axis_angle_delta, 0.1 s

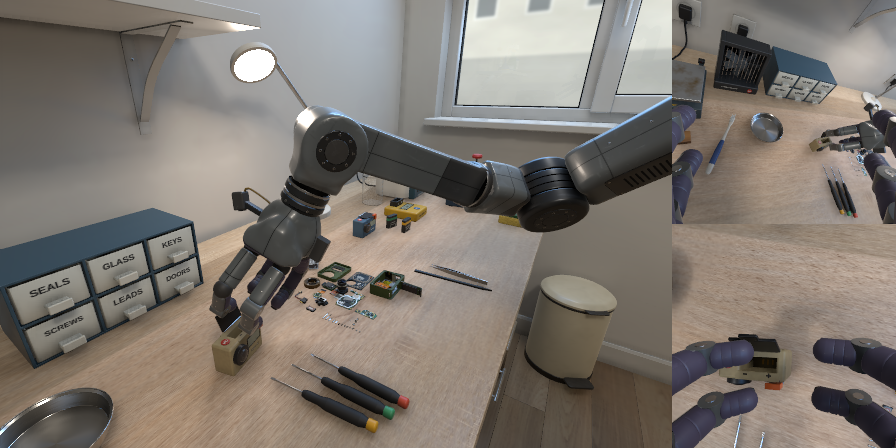R 647 145 57, 35 27 -90, 30 -94 -17, 45, tips 22 -32 156, 22 32 156, -22 32 156, -22 -32 156. L 488 501 322, 79 -39 -48, -20 -89 40, 151, tips 22 88 176, 22 -88 176, -22 -88 176, -22 88 176. Camera 307 416 356, 53 -76 -37, -82 -57 -1

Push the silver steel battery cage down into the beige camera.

right position: 0.5 -1.7 2.9; rotation: -0.70 -0.27 0.66 5.8; gripper: 4.4; thumb: 0.0 0.0 0.0; index: 0.0 0.0 0.0; middle: 0.0 0.0 0.0; ring: 0.0 0.0 0.0
left position: 0.0 0.0 0.0
